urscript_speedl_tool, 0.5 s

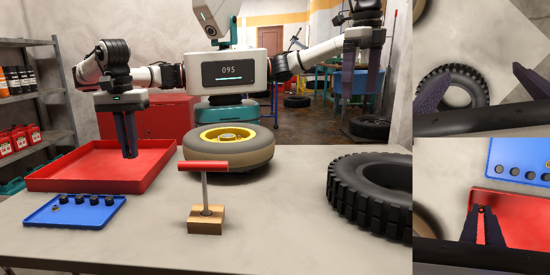R -219 236 677, 1 100 1, -99 1 16, 12. L 422 119 755, 1 100 0, 80 0 60, 128. Base. Camera 1197, -2 29 96, 100 6 0

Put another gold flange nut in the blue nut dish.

speedl(in_tool([0.170, 0.167, 0.080, -0.01, 0.00, 1.07]), a=5) # right
rq_move(239) # right
speedl(in_tool([0.000, 0.000, 0.000, 0.00, 0.00, 0.00]), a=5) # left
rq_move(0) # left
set_base([0.000, 0.000, 0.000])
